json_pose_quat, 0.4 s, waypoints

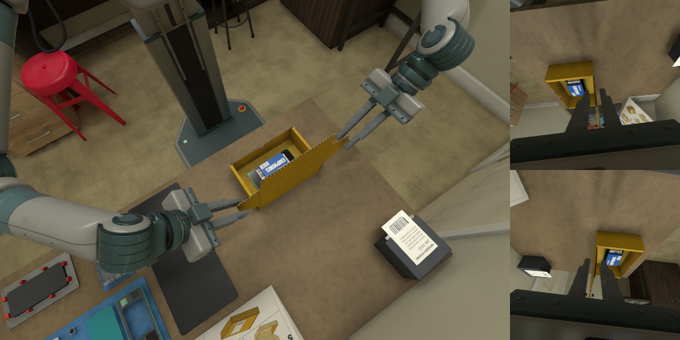R 604 -151 164, 1 64 -76, -100 4 2, 23. L 607 172 164, 0 -64 -77, 100 3 -2, 22. Base. Camera 737 -153 718, -33 15 -93, 55 84 -6
{"right": {"position": [0.604, -0.151, 0.164], "rotation": [0.242, -0.650, 0.678, 0.244], "gripper": 0.023}, "left": {"position": [0.607, 0.172, 0.164], "rotation": [0.237, 0.654, 0.676, -0.244], "gripper": 0.022}, "base": [0.000, 0.000, 0.000]}

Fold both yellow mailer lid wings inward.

{"right": {"position": [0.603, -0.137, 0.146], "rotation": [0.240, -0.649, 0.681, 0.240], "gripper": 0.000}, "left": {"position": [0.607, 0.157, 0.147], "rotation": [0.236, 0.652, 0.678, -0.244], "gripper": 0.000}}
